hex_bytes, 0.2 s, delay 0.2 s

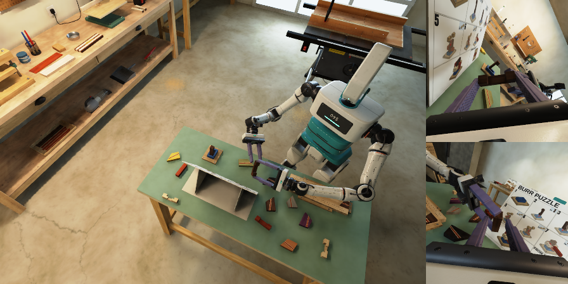R 287 1184 766, 5 20 -98, -97 -24 -10, 45. L 294 1207 722, -83 14 54, 17 -86 49, 95. Base. Camera 1349, 2 80 60, 100 -3 0

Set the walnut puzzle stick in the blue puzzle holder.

803802808800800800A4F800800800800800800561800800800
